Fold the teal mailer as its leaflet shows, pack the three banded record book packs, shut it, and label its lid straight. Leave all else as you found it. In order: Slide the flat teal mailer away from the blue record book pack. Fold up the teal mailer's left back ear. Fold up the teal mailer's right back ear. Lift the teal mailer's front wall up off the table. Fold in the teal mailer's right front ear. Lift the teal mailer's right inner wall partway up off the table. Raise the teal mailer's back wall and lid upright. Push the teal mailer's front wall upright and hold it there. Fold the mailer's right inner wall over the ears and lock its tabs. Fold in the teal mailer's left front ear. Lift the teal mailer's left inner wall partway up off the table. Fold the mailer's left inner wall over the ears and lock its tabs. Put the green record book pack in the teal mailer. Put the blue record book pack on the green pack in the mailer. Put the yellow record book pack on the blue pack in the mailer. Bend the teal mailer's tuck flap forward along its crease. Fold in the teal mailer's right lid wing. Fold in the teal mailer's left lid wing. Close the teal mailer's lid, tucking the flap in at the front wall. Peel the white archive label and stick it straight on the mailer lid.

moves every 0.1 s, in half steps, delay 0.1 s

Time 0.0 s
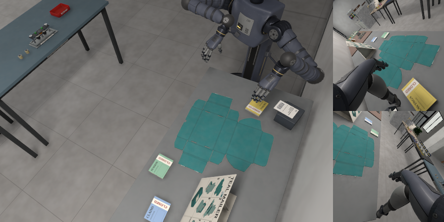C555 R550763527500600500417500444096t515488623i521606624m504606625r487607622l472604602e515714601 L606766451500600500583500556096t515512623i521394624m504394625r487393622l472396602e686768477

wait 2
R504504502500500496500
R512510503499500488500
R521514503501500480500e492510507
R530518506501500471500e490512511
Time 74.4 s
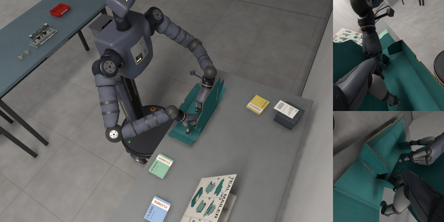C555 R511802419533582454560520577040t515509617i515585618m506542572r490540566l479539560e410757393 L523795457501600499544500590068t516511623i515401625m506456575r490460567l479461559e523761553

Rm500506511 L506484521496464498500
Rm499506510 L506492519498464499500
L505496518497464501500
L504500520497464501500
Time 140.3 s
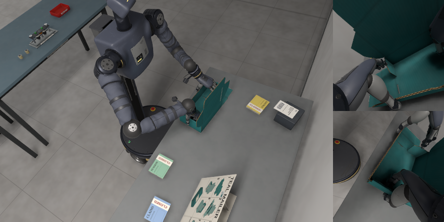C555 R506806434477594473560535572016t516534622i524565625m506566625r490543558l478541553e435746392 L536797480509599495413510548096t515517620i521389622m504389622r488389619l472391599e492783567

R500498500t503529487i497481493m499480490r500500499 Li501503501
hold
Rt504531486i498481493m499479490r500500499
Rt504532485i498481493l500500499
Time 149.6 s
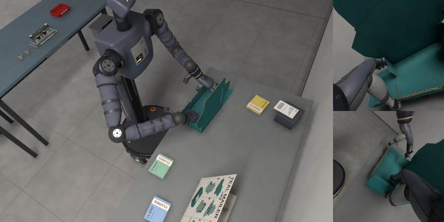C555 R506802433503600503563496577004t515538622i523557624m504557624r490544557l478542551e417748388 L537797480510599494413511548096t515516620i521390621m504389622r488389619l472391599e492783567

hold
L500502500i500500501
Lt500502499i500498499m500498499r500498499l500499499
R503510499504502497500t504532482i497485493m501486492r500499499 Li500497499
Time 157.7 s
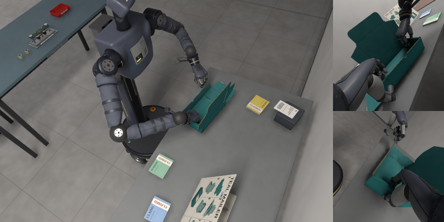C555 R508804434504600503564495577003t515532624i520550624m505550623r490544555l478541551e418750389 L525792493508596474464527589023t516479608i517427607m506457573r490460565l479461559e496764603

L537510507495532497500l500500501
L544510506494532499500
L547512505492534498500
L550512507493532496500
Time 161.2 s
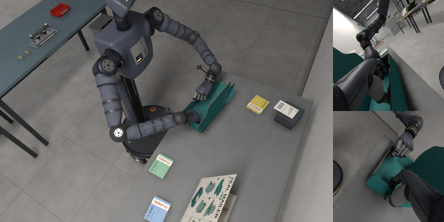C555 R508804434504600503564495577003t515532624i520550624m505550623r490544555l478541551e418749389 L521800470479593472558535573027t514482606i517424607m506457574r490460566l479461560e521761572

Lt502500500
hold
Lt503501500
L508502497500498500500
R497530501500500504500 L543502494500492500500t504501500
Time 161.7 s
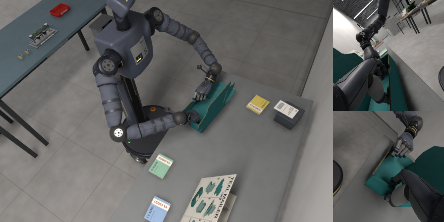C555 R508804434504600503564495577003t515532624i520550624m505550623r490544555l478541551e418749389 L521800470478593472558536573027t514482606i517424607m506457574r490460566l479461560e521761572

R499530502499500506500 L580500495500486500500
R500530504498502508500 L594498517500482500500t502500500
R500530504496502507500 L588498543500482500500t499500500
L578492563502486501500
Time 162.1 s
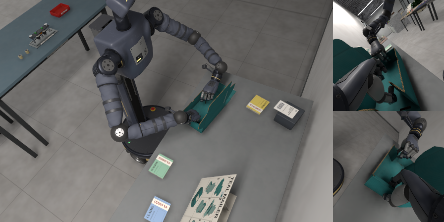C555 R508804435502600500564498577003t515532624i520550624m505550623r490544555l478541551e420749389 L534800471480593470552536578028t518483607i517424607m506457574r490460566l479461560e523759571

L569488569503490499500e509472545
R499530502 L569504565509496495500
L569528558514500494500
L571542555518502491500
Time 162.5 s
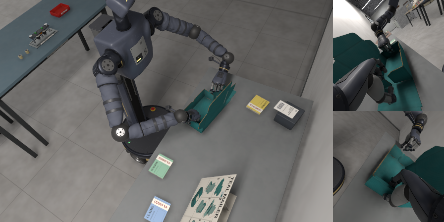C555 R508804435501600498564500577003t515532624i520550624m505550623r490544555l478541551e420749389 L549798485484594471546533582027t517483606i517424607m506457574r490460566l479461560e524754579

L571546555518502491500
L571546555518502491500
L565542549516504490500
L541528529510502494500
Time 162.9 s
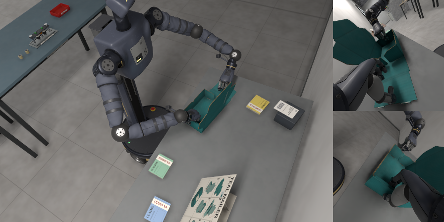C555 R508804435502600499564500577003t515532624i520550624m505550623r490544555l478541551e420749389 L564807498490598483549519585027t516483606i517424607m506457574r490460566l479461560e527752576

L516512508
L504504500503500499500
hold
L504506497
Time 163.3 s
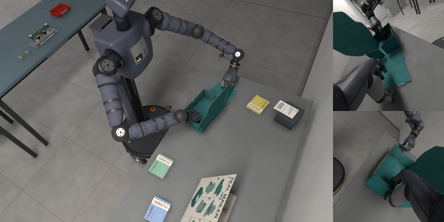C555 R508804435502600499564500576003t515532624i520550624m505550623r490544555l478541551e420749389 L569810503493599488550514585027t516483606i517424607m506457574r490460566l479461560e528751575

L508518493500502500500
L510530489
L506524487500502500500
L499510488
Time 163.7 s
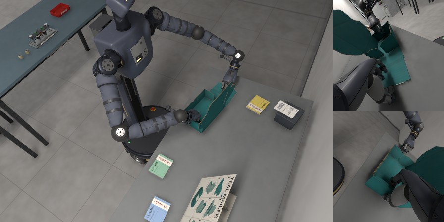C555 R508804435502600499564500576003t515532624i520550624m505550623r490544555l478541551e421749389 L569813502493599488551514585027t516483606i517424607m506457574r490460566l479461560e528752572

L495506488
L495506488
hold
L497504492t500498499
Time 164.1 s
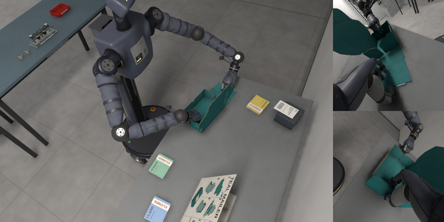C555 R508804435502600498564500576003t515532624i520550624m505550623r490544555l478541551e421749389 L569814500494599488552513585029t516484607i517424607m506457574r490460566l479461560e528752571

R497530501503500504500 L497494492495500506500
L497480492489500508500t500497499
L498472490487500509500
L495472488487500509500
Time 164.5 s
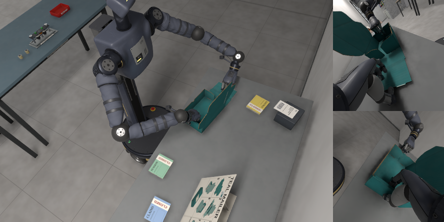C555 R508804435501600498564500577003t515531624i520550624m505549623r490544555l478541551e421749389 L568812500491598485551517584029t516484607i517424607m506457574r490460566l479461560e528752572

L494474486487500509500t501496498
L490476484487500509500e504496506
L489476481486500511500t501496498e500498504
L487478480486502511500
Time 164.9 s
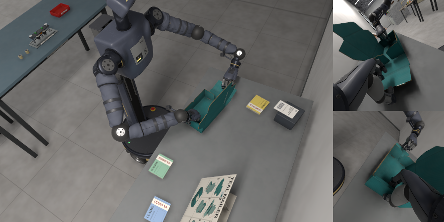C555 R508804435501600498564500576003t515531624i520550624m505549623r490544555l478541551e421749389 L568805499486596476550528582028t516483607i517424607m506457574r490460566l479461560e528752573

L485480477487502509500t500497499
L486482478488500510500
L495482491492500507500
L511484505498500504500
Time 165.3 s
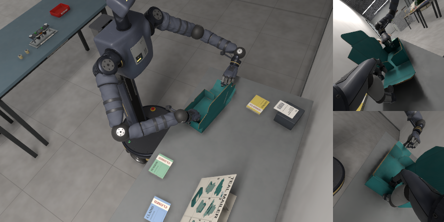C555 R508804435501600498564500576003t514531624i520550624m505549623r490544555l478541551e421749389 L565799497480592467548538579025t516481606i517424607m506457574r490460566l479461560e528752574

L523504516508500497500t500501500
L525534521516500490500t500502501
L523552518520500487500t500502501
L518556513522500486500
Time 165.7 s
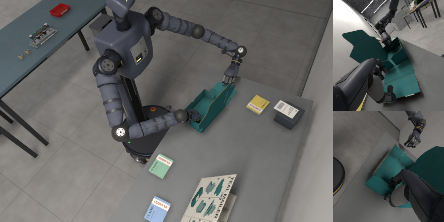C555 R508804435501600498564500577003t514531624i520550624m505549623r490544555l478541551e421749389 L568800500482594471550534580025t516481606i517424607m506457574r490460566l479461560e529751574

L511558505522500486500t500501500
L505558498520500487500
L504538497512500493500
hold
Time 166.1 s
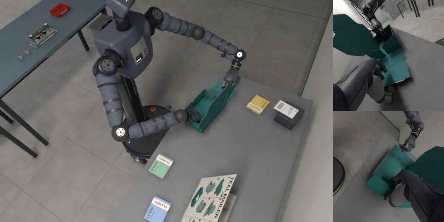C555 R508804435501600498564500577003t514531624i520550624m505549623r490544555l478541551e421749389 L570812502492599486552516584027t516482606i517424607m506457574r490460566l479461560e529752571

hold
hold
L495504487
L488504474
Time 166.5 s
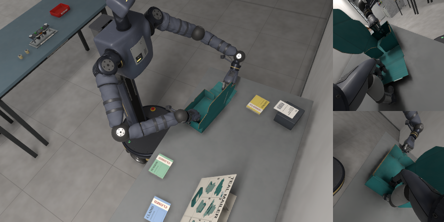C555 R508804435501600498564500577003t514531624i520550624m505549623r490544555l478541551e421749389 L570814502493599488552514584027t516482606i517424607m506457574r490460566l479461560e529752571

L485502471
L487496472
L490486480499500502500
L494474486e506490510
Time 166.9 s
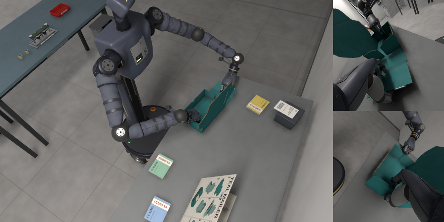C555 R508804435501600498564500577003t514531624i520550624m505549623r490544555l478541551e421749389 L566813497493599488552514584027t516483606i517424607m506457574r490460566l479461560e528753570

L497470492499500502500e507486512
L498466490496500503500
L487446480493500505500
L475424465490500506500
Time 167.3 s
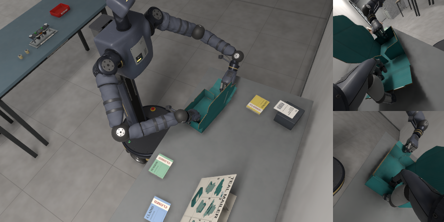C555 R508804435501600498564500577003t514532624i520550624m505549623r490544555l478541551e421749389 L565805495491599486552516584027t516483606i517424607m506457574r490460566l479461560e529751572

L465420454490500506500
L456428445492500507500
L448442437492500507500
L443454430493500505500e505500485
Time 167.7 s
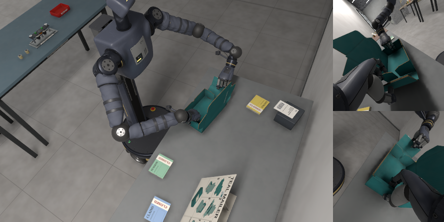C555 R509804435501600499564500577003t514532624i520550624m505549623r490544555l478541551e421749389 L556788484487597479551524583027t516483606i517424607m506457574r490460566l479461560e530749574

L438468425e505502476
L440480426t500499500e502506468
L462492450e501506476
hold
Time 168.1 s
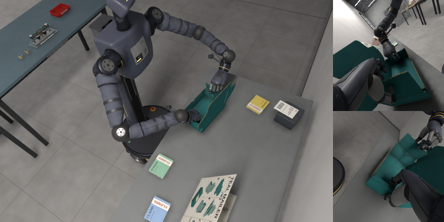C555 R509804435501600499564500577003t514532624i520550624m505549623r490544555l478541551e421749389 L542781469486596477551527582027t516483607i517424607m506457574r490460566l479461560e531750569

hold
hold
hold
hold
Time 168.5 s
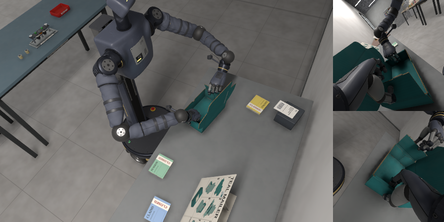C555 R509804435501600498564500577003t514532624i520550624m505549623r490544555l478541551e421749389 L542781469486596477550527582027t516482607i517424607m506457574r490460566l479461560e531750568

hold
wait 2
L534510530
L563518562
L574528576503500499500
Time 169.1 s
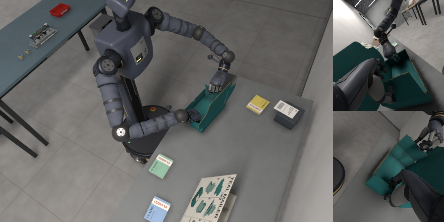C555 R509804435501600499564500577003t514532624i520550624m505549623r490544555l478541551e421749389 L544782471486596477551527582027t516482607i517424607m506457574r490460566l479461560e531750569

L570530572505500498500
L564508565505500498500
L561478558505502498500t500504502i499496502
L552456554504504497500t499506506i499493507
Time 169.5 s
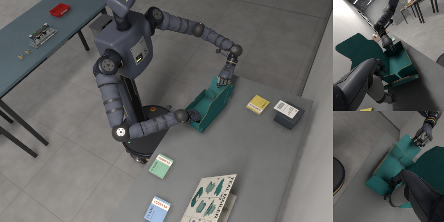C555 R509804435501600498564500577003t514532624i520550624m505549623r490544555l478541551e421749389 L559785488487597479551525583027t516482607i517424607m506457574r490460566l479461560e530747575

L545452553500506500500t499503502i499497502e514462516
L549474564499508502500t499505508i499492511
L556508572499510502500i499495508
L551548565499510502500t500508511i500492511
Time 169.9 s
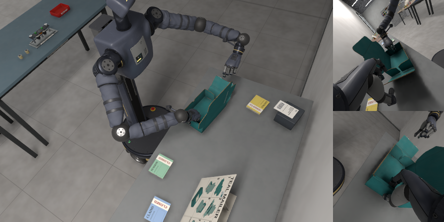C555 R509804435501600498564500577003t514532624i520550624m505549623r490544555l478541551e421749390 L569777501487597480554524580036t515487612i515417615m506457574r490460566l479461560e533740578

L541578549499508502500t501507508
L527598531
L520598519502504501500t502502502
L512562508t501502501
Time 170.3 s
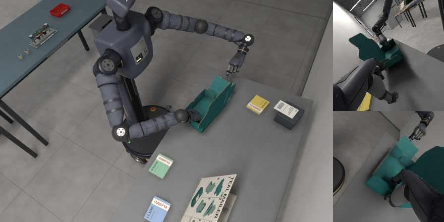C555 R509804435501600498564500577003t514532624i520550624m505549623r490544555l478541551e421749389 L577791513485597479558526577049t516497623i515409626m506457574r490460566l479461560e533742574

L504522500
L503504499t498501500i500499500
hold
hold
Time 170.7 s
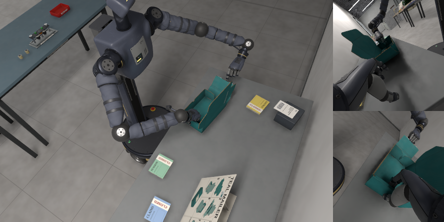C555 R509804435501600498564500577003t514532624i520550624m505549623r490544555l478541551e421749390 L578799515484597480559526576051t516498624i515409626m506457574r490460566l479461560e534744569

Lt500502500i501498500m500500504
Lt500506500i504493500m499495523
Lt500510500i506489499m499472544
Lt500511499i507489499m500448543
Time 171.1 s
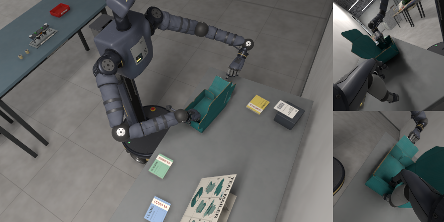C555 R509804435501600498564500577003t514532624i520550624m505549623r490544555l478541551e421749389 L578799515484597480559526576059t515503625i517403626m505455591r490460566l479461560e534744570

Lt500508498m501446524
Lt500504499m501467505
Lm501485500
hold
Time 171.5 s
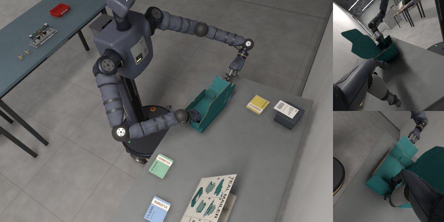C555 R509804435501600498564500577003t514532624i520550624m505549623r490544555l478541551e421749389 L578799515484597480559526576096t515512623i523395625m506398625r490460566l479461560e534744570

L501500494t500496501i501505501m500505500
L494490484t500490502m500504500
L485480472i500503500m500505500
L474472463t500494500i500498499m500505500
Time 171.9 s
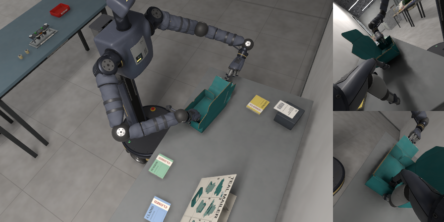C555 R509804435501600498564500577003t514532624i520550624m505549623r490544555l478541551e421749389 L577797513484597480559525576089t515506625i524403627m506399625r490460566l479461560e533744570

L469468458t500497500i500501498e495500524
L466468455t500497500i500503498m500505500e497498521
L465468454t500496501i500495499m500502500
L465470454t501481500i500501501m500510499r500500498l500500498
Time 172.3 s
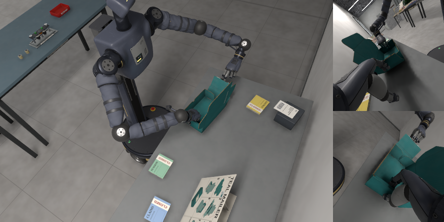C555 R509804435501600498564500577003t514532624i520550624m505549623r490544555l478541551e421749389 L569789504485597480559525576079t515500625i523407626m506405625r490460566l479461560e532744575

L465472454t501473499i500508502m500513499r500500497l501500497
L464482451t502466495i499518501m500516498r500500497
L460490449t502470491i499517497m500517497r500500497l501499497
L458496449499500502500t499520500i501497496m500493501r500500502l500500502
